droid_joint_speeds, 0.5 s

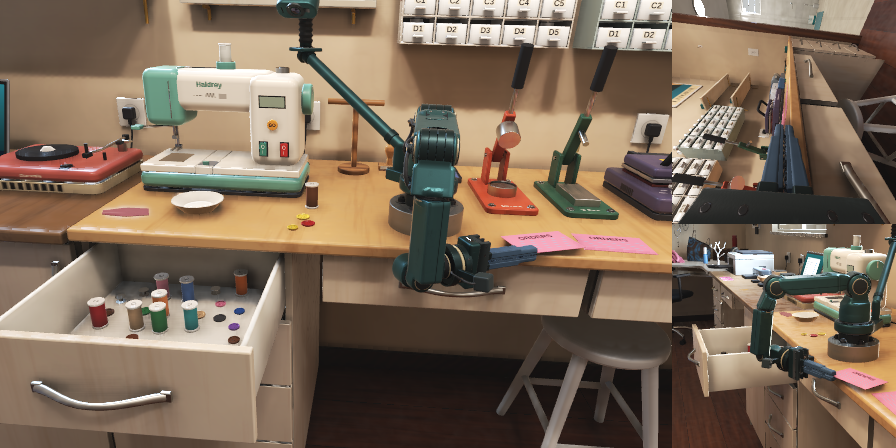R joints -39 84 90 60 92 95, -19 216 182, -93 36 -1, 1 0 -100, 1. Camera 733 558 532, -61 -70 -37, -76 65 3

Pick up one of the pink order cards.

[0.62, -0.74, 0.19, -0.19, 0.08, 0.18, 0.96]
